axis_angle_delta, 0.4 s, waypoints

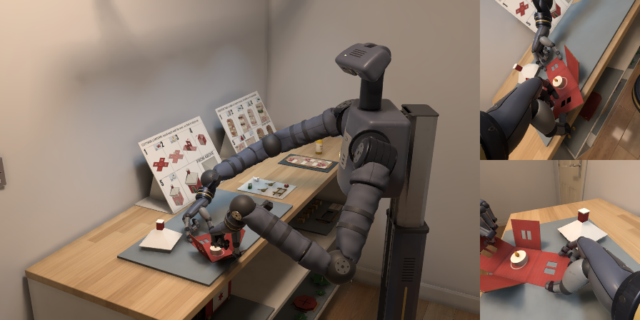R 596 80 23, -32 56 -77, 86 51 1, 44, tips 19 6 125, 17 85 126, 6 44 63, -10 42 56, -22 41 51. L 489 248 57, -2 3 -100, -57 82 3, 21, tips 17 -21 106, 17 -70 108, 6 -43 74, -10 -40 66, -21 -39 60. Camera 404 1693 903, 3 -94 -35, -100 -3 0

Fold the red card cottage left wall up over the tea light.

right position: -0.1 0.0 -1.2; rotation: -0.63 0.76 0.19 1.2; gripper: 2.9; thumb: -0.1 3.1 -0.4; index: 0.0 -2.8 -0.4; middle: 0.0 0.0 0.0; ring: 0.0 0.0 0.0; little: 0.0 0.0 0.0
left position: 2.4 -3.4 1.7; rotation: 0.78 0.63 -0.04 1.3; gripper: 1.3; thumb: -0.1 -0.6 -0.1; index: 0.0 -0.1 0.0; middle: 0.0 0.0 0.0; ring: 0.0 0.0 0.0; little: 0.1 0.0 0.0
